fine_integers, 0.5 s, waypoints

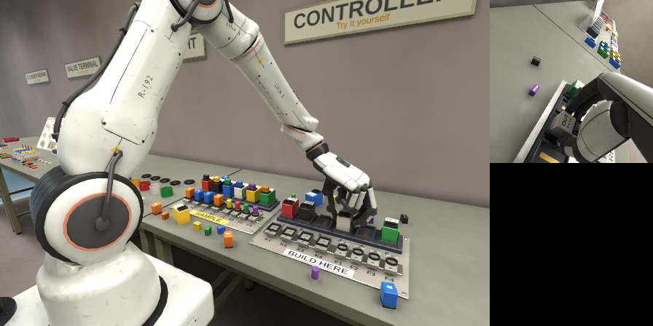R 578 -267 804, -1 -1 -100, -2 -100 1, 33, tips 21 36 176, 34 91 177, 9 91 177, -15 61 79, -31 60 72. Base. Camera -85 -353 1150, 82 51 -28, 52 -85 -4
57839,-26737,80384,31302,-382,-212,3340,2131,3645,17628,3388,9125,17749,915,9106,17705,-1466,6124,7938,-3124,5962,7229,0,0,0

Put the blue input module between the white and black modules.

58397,-26113,84309,31299,510,-254,7501,2118,1617,17728,3363,11561,17854,919,11539,17794,-1452,5824,8625,-2968,5603,8230,-15,12,0
